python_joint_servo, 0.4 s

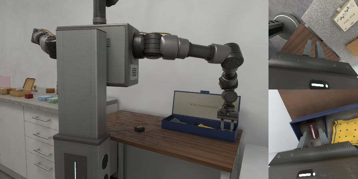R joints 81 71 -121 74 -51 7 112, 398 -651 46, 0 0 -100, 27 96 0, 37. L joints 117 56 -123 128 -73 6 83, 410 369 253, 0 0 -100, 96 26 0, 15. Torso joints 805. Base. Camera -836 -440 420, 95 28 -12, 28 -96 2
right.servo_j([1.420, 1.243, -2.115, 1.288, -0.897, 0.128, 1.950])
right.gripper.move(0.037)
left.servo_j([2.043, 0.977, -2.140, 2.226, -1.282, 0.105, 1.456])
left.gripper.move(0.015)
torso.move(0.805)
base.move(0.000, 0.000, 0.000)

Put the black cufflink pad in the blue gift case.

right.servo_j([1.625, 1.363, -2.027, 1.598, -1.157, 0.002, 1.933])
right.gripper.move(0.072)
left.servo_j([2.042, 0.976, -2.140, 2.223, -1.282, 0.106, 1.453])
